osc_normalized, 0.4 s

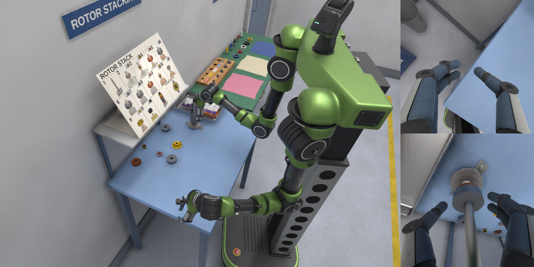R 489 -412 79, 28 17 -95, -45 89 2, 74, tips 0 -46 146, 12 45 147, -12 46 146. L 464 262 107, 47 0 -88, 23 -97 12, 24, tips 0 21 146, 12 -20 147, -12 -20 146. Base. Camera 351 830 1153, 6 -71 -70, -99 -10 2

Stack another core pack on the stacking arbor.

[-0.185, -0.071, 0.018, 0.000, 0.000, 0.000, -0.19, 0.000, 0.000, 0.000, 0.000, 0.000, 0.000, 0.000, 0.000, 0.000, 0.000, 0.000, 0.000, 0.000, 0.000, 0.000, 0.62, 0.000, 0.000, 0.000, 0.000, 0.000, 0.000, 0.000, 0.000, 0.000, 0.000, 0.000, 0.000]
